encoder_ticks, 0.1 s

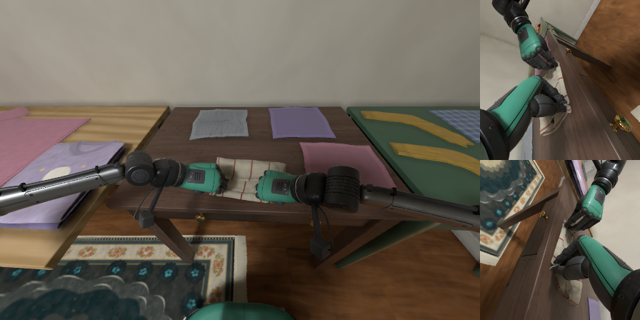R joints 77 61 -83 133 48 -45 -6, 435 -75 787, 43 -1 -90, 18 98 7, 0, tips 14 38 125, 20 52 126, 3 47 125, -12 47 121, -28 49 109. L joints 77 68 -82 125 85 -33 -49, 455 80 787, 42 -11 -90, 4 99 -10, 0, tips 14 -40 126, 21 -52 126, 4 -50 126, -12 -47 122, -28 -49 109. Torso joints 153. Base. Head 3 32. Camera 181 -19 1196, 70 6 -71, 5 -100 -3
2929,2739,1101,3564,2596,1540,1982,0,14,38,125,20,52,126,3,47,125,-12,47,121,-28,49,109,2928,2823,1116,3468,3010,1672,1490,0,14,-40,126,21,-52,126,4,-50,126,-12,-47,122,-28,-49,109,153,0,0,2048,2082,2411

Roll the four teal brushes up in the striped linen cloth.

2940,2747,1105,3566,2620,1535,1968,0,17,54,120,20,43,123,4,44,124,-12,47,121,-28,50,109,2935,2829,1127,3467,3033,1660,1477,0,16,-59,120,20,-41,122,5,-46,124,-12,-47,122,-28,-49,109,153,0,0,2048,2082,2411
